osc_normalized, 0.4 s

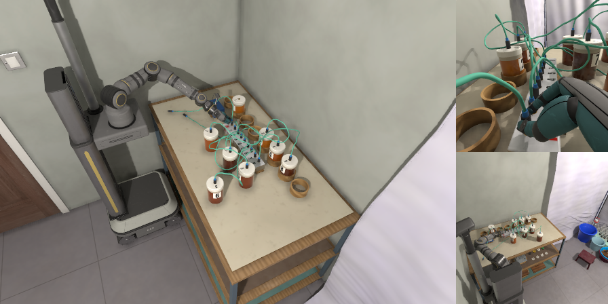R 638 -204 80, 76 -15 -63, -17 -99 3, 3, tips 13 28 104, 13 49 106, 6 38 53. Base. Camera 58 -1353 1187, 30 61 -73, 90 -43 0

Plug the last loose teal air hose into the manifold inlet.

[-0.004, -0.001, -0.028, 0.000, 0.000, 0.000, 1.00, 0.000, 0.000, 0.000, 0.000, 0.000, 0.000, 0.000, 0.000, 0.000, 0.000, 0.000, 0.000]
